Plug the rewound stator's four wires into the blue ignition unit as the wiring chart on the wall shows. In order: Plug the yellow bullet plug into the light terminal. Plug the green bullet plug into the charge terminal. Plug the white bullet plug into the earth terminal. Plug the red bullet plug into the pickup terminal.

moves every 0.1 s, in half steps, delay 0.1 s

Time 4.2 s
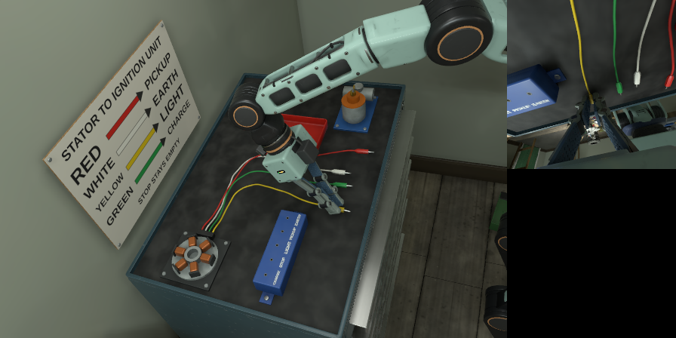C547 R501694389545587479543500590009e552605396

R500478496507500510500
R497460490512502519500
R494448483516504528500
R492448479520504530500
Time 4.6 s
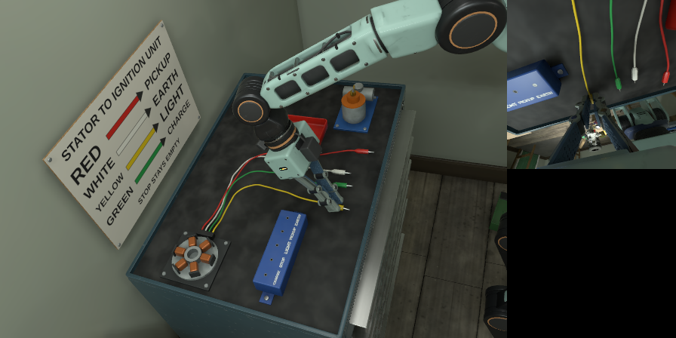C547 R500688387536592484544499590009e560591392

R490454476520504530500e562424451
R485464474520504530500
R484468472520504530500
R484474472520504530500
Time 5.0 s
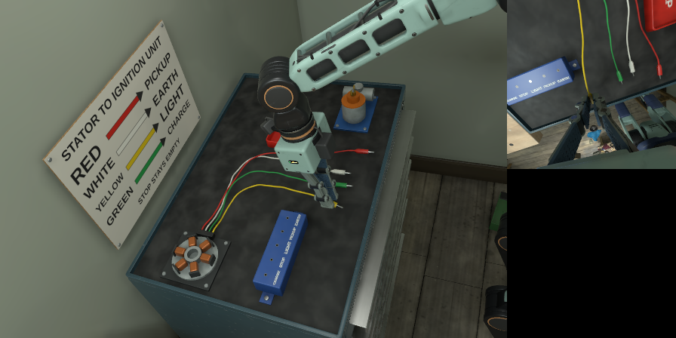C547 R498679382513599498547496588009e573576382

R483478471520504530500
R480480470519504533500
R481482471519504533500
R481486471520504530500
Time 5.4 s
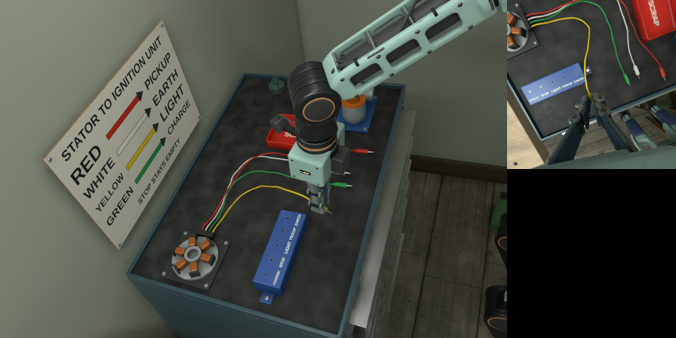C547 R494674376492599510551495586009e581571375

R481490471520504530500
R481494471520504530500
R479496472520504530500
R478500473520504530500
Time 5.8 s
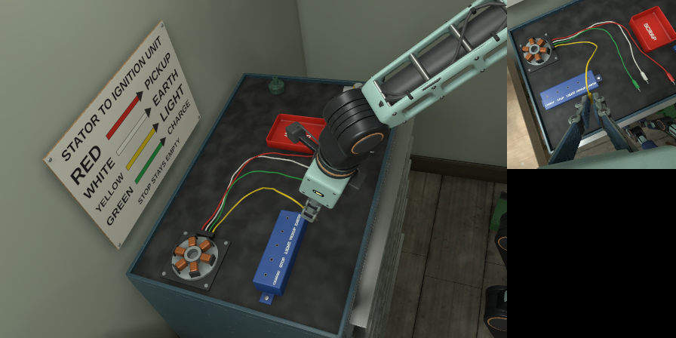C547 R490672370470592525554495584009e589569365

R478502475519504533500
R478504478519504533500
R476508479521504532500
R472514480521504532500
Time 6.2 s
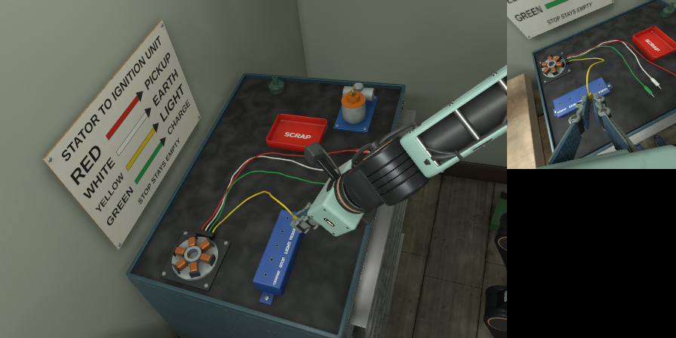C547 R485672365451578538558497582009e596573349

R470518484521504532500
R470520493519502529500
R470526497515502526500
R475524504509502518500
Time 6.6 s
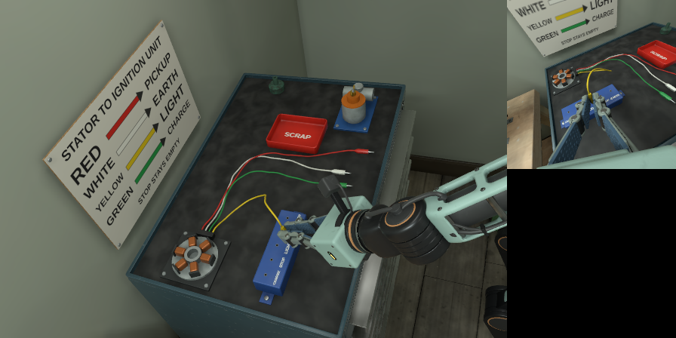C547 R478676361435557550560498580009e600595326

R483518506505502511500
R492510506503500505500
R497506504
R499504503
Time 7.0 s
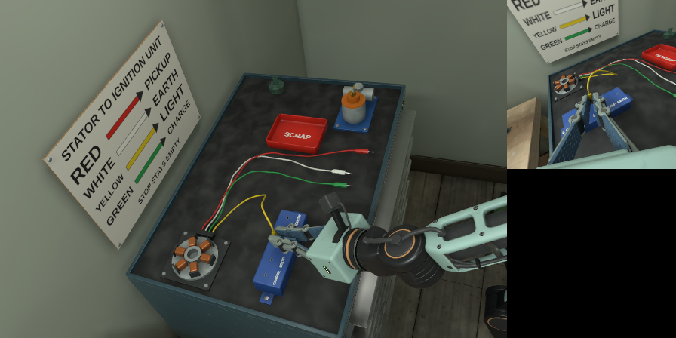C547 R475679362431550553561500579009e600602322

hold
hold
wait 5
R497500499
R497502499
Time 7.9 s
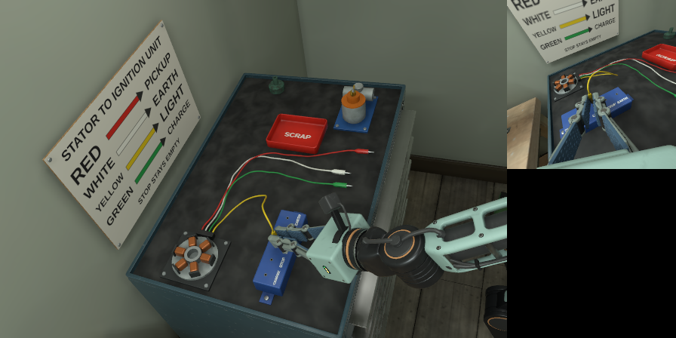C547 R474679362431550553561500579009e600602323

R498504501
R500504500
R500508500
R500510500
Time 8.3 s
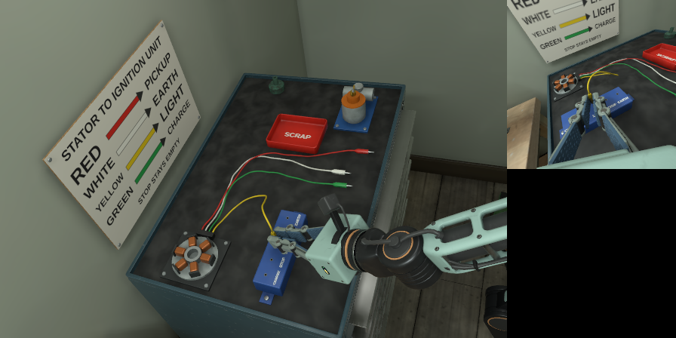C547 R474680362432550553561500579009e599603322

R500512500
R500512500
R500514500
R500516500502500499500
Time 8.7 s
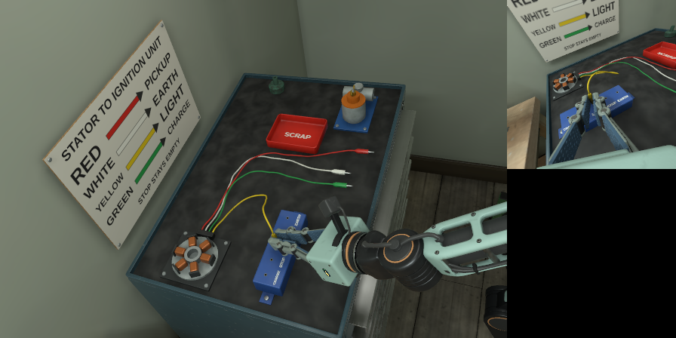C547 R474682362431550553561500579009e599605322

R500516500
R500518500
R500522500
R500522500
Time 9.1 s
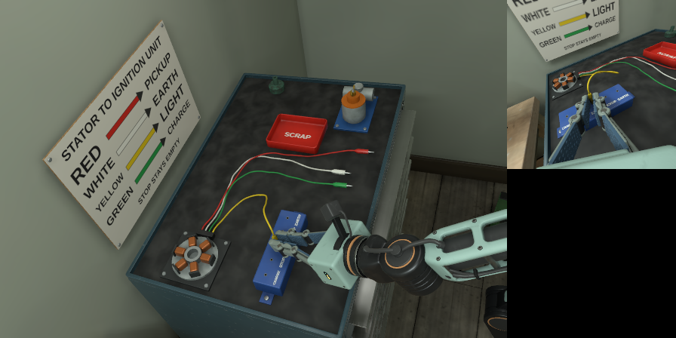C547 R474683362431548553561500579009e599607320

hold
hold
R498506501
R498502501
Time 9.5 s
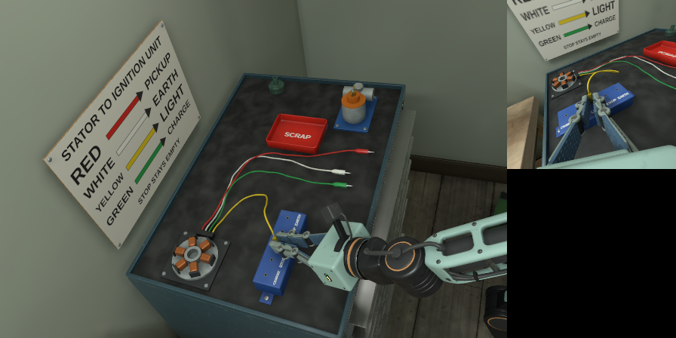C547 R474684362431548554561500579009e599607320

R498498501
hold
R498496501
hold
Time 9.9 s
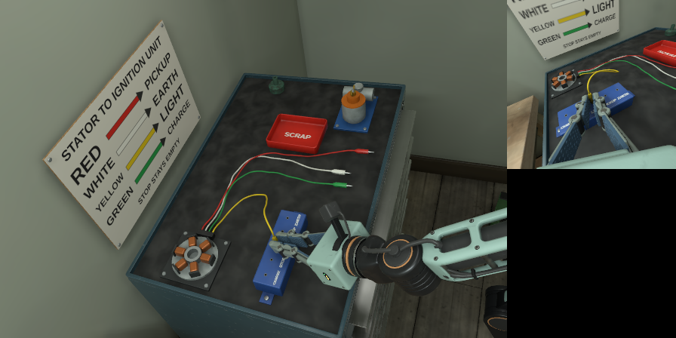C547 R474684362432550553561499579009e599606321

hold
R498498501501500502511
hold
R500502500
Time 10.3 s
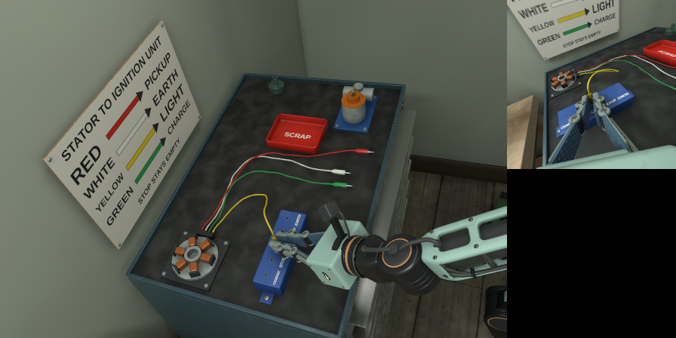C547 R474684362432550553561499579011e599606321

R504502498500500500500
R512494494498500496500
R524484490495498491500
R537474497489496483500
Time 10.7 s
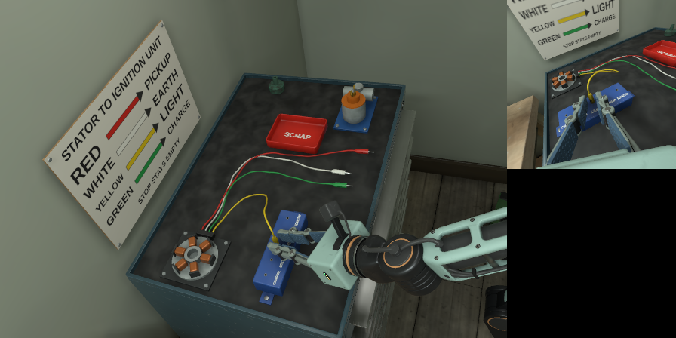C547 R475683362432551553561499579020e600602323

R546470506484496472500
R543474519483494466500
R534482528483494466500
R528486533483494466500
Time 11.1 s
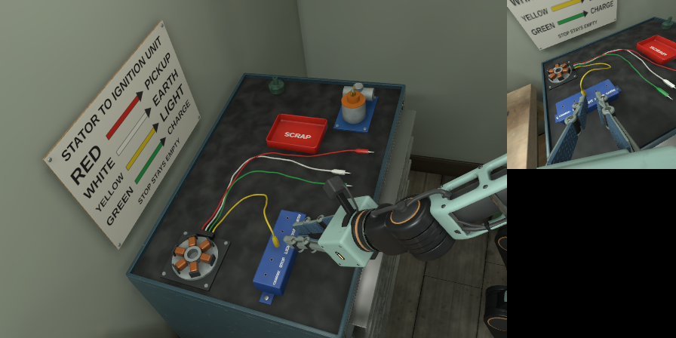C547 R485678364442569543557496582020e598579341

R524488535483494466500
R521490541482494464500
R519494542482494464500
R516498541483494466500
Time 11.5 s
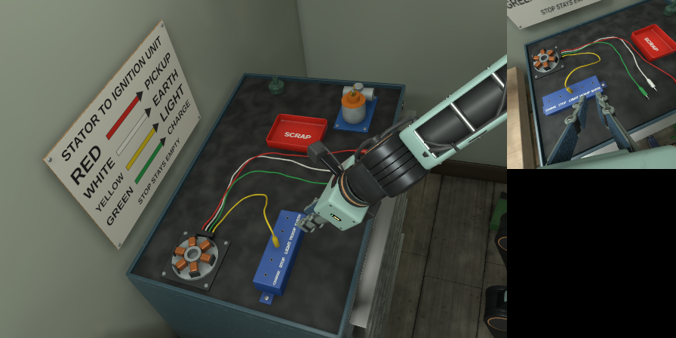C547 R490675372460586532552493585020e591568362

R517500543481494467500
R516502546481494467500
R513504547481492467500
R512508546483492466500
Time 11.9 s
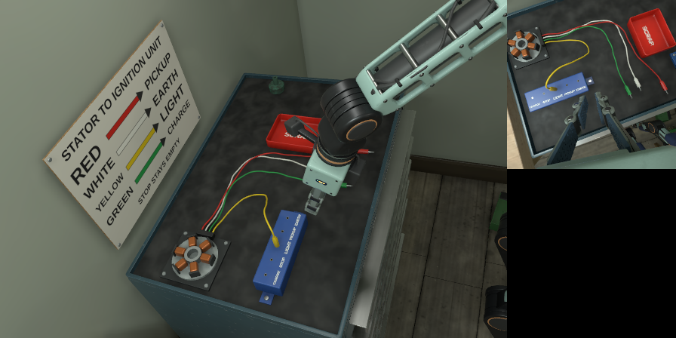C547 R494675381482597518546492588020e584568377

R512510546483494466500
R512512546481494467500
R512514546481494467500
R510516546484494468500
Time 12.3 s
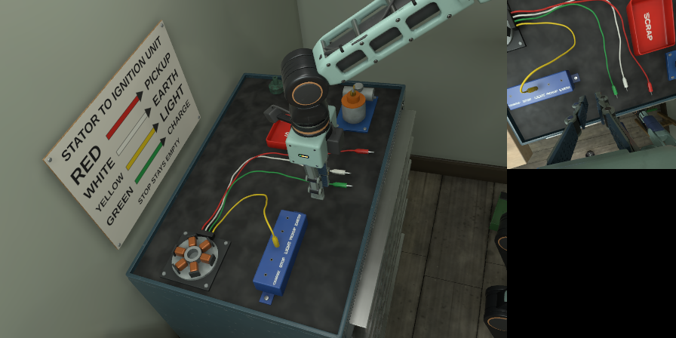C547 R496677390503600506540493591020e575573385

R510520546483494466500
R510524542483494466500
R511526539484494468500
R513526529486494471500
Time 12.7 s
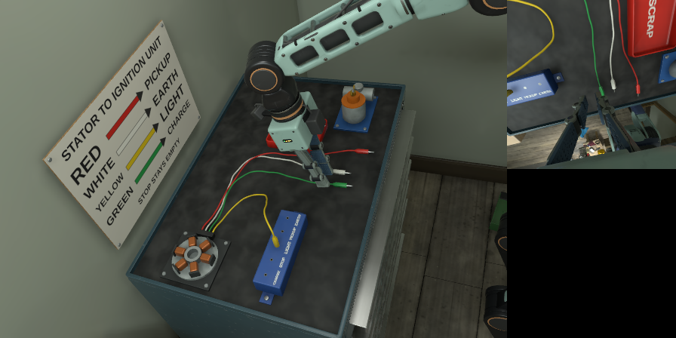C547 R498681399528596494535496594020e562587395

R511526521487496475500
R508522512491496482500
R504516504495498489500
R504506500
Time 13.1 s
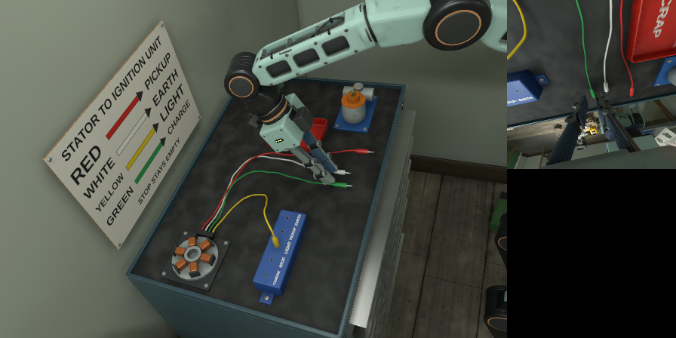C547 R501687404546587485530500595020e553605403

hold
R500500500
hold
hold
hold
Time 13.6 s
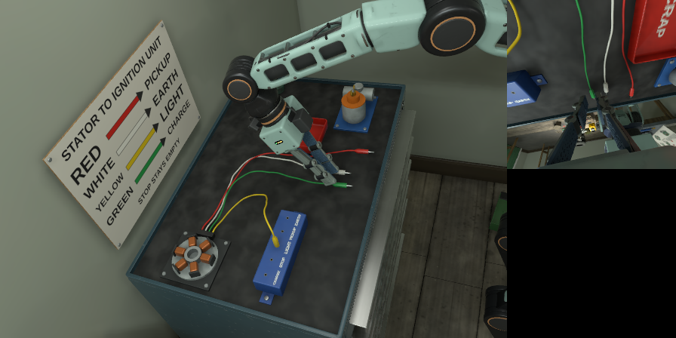C547 R501687404547587485531500595020e553605403

hold
R503506501
R504512500499498498500
R509518500
R513522498
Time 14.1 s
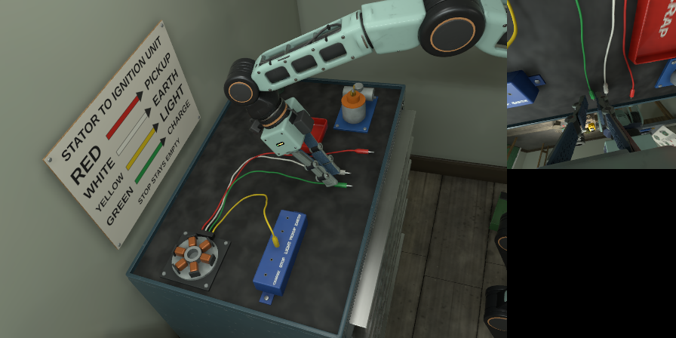C547 R502689404548587485530500595020e553605403

R513520498
R510520497
R507514496
R504508498
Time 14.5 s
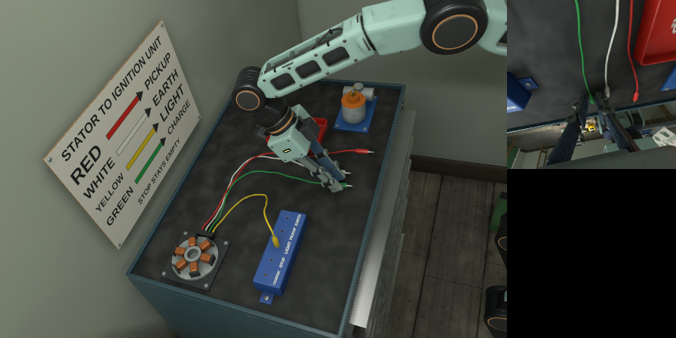C547 R504694404548586485530500595020e553604402

hold
hold
R502504499499500498480
hold
R502504499500500500500
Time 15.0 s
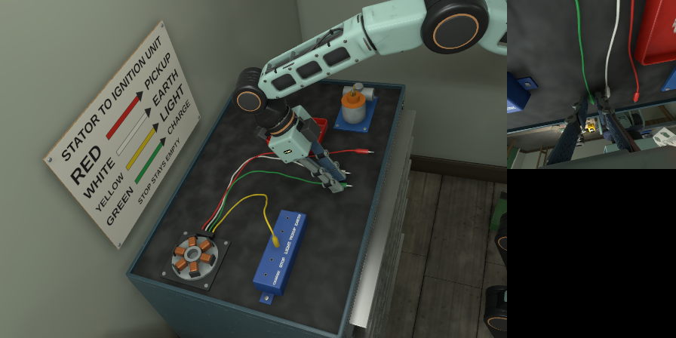C547 R504694404548586485530500596019e553604402

hold
hold
hold
hold
